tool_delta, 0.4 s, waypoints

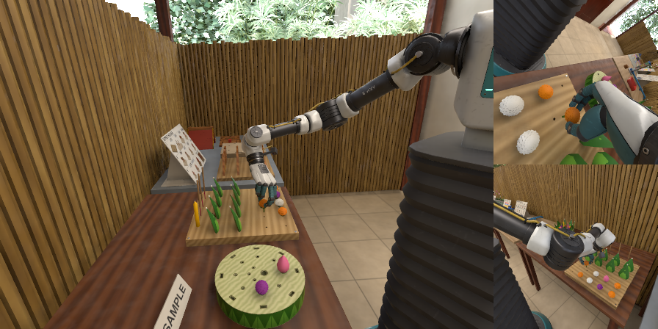R 46 424 790, -15 98 -9, 53 1 -85, 27, tips 15 24 124, 24 66 126, 6 67 125, -10 40 59, -21 40 54. Base. Camera 493, -1 33 94, 100 4 0

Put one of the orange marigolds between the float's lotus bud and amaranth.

R453570464500501502486t501512497i499492498m500494498r500501497l500501498 B500500501
